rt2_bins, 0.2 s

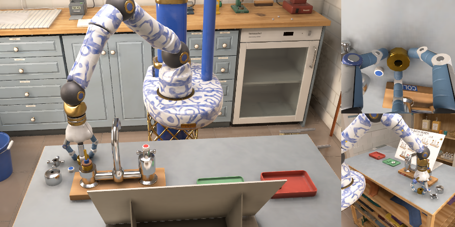R 408 -346 857, 1 -1 -100, 31 95 0, 42, tips 0 -29 145, 25 15 146, -25 15 146. Base. Camera 1412 -102 1616, -86 5 -51, 6 100 -1

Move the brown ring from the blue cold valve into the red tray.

0 128 128 138 128 128 128 176 128 127 129 128 128 129 128 128 129 128 128 128
